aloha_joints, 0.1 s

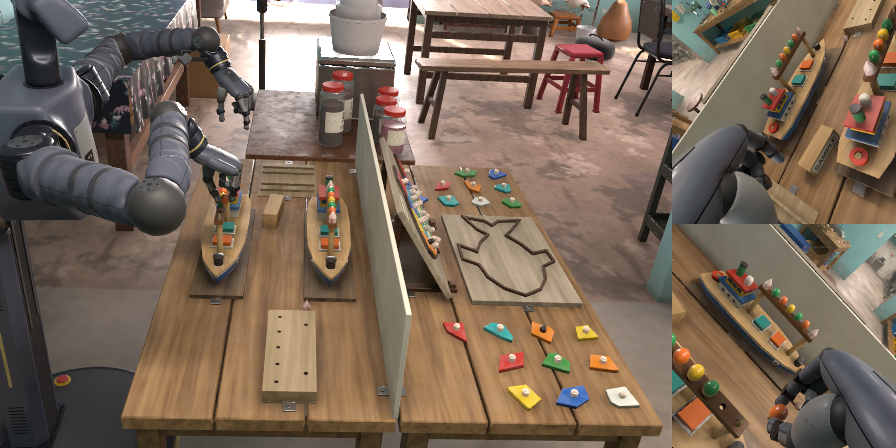R joints 96 43 -81 137 64 -91 83, 419 -94 220, 2 1 -100, 98 18 2, 3, tips 15 34 124, 16 60 126, 7 45 63, -10 43 56, -22 42 51. L joints 113 86 -97 121 102 -66 -4, 435 312 242, 0 0 -100, -77 64 0, 47, tips 15 -4 124, 15 -89 125, 7 -43 74, -10 -40 66, -21 -39 59. Torso joints 649. Camera 467 -1463 914, 13 87 -48, 99 -11 6
[1.976, 1.503, -1.690, 2.120, 1.782, -1.156, -0.067, 0.49, 0.015, -0.004, 0.124, 0.015, -0.089, 0.125, 0.007, -0.043, 0.074, -0.010, -0.040, 0.066, -0.021, -0.039, 0.059, 1.667, 0.756, -1.409, 2.400, 1.121, -1.595, 1.440, 0.03, 0.015, 0.034, 0.124, 0.016, 0.060, 0.126, 0.007, 0.045, 0.063, -0.010, 0.043, 0.056, -0.022, 0.042, 0.051, 0.649]

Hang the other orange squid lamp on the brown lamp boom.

[1.977, 1.502, -1.689, 2.121, 1.782, -1.156, -0.064, 0.48, 0.015, -0.004, 0.124, 0.015, -0.089, 0.125, 0.007, -0.043, 0.074, -0.010, -0.041, 0.065, -0.021, -0.039, 0.059, 1.686, 0.606, -1.403, 2.375, 1.125, -1.663, 1.537, 0.00, 0.017, 0.051, 0.119, 0.019, 0.043, 0.120, 0.006, 0.045, 0.063, -0.010, 0.043, 0.055, -0.022, 0.042, 0.051, 0.649]
